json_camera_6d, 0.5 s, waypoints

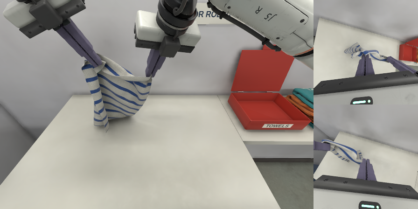R -19 -98 409, -29 35 89, 95 -2 31, 3. L -171 -123 380, 27 45 85, 90 -44 -5, 2. Base. Head 0 40. Camera 1248, 0 -76 -64
{"right": {"position": [-0.019, -0.098, 0.409], "rotation": [-0.131, -0.937, 0.324, 0.949, -0.024, 0.313], "gripper": 0.003}, "left": {"position": [-0.171, -0.123, 0.380], "rotation": [-0.352, -0.775, 0.524, 0.897, -0.439, -0.048], "gripper": 0.002}, "base": [0.000, 0.000, 0.000], "head": [-0.001, 0.701]}

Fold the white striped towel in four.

{"right": {"position": [0.018, -0.136, 0.343], "rotation": [-0.037, -0.941, 0.336, 0.965, 0.054, 0.257], "gripper": 0.005}, "left": {"position": [-0.141, -0.149, 0.328], "rotation": [-0.210, -0.864, 0.459, 0.944, -0.300, -0.134], "gripper": 0.000}, "base": [0.000, 0.000, 0.000], "head": [-0.002, 0.701]}
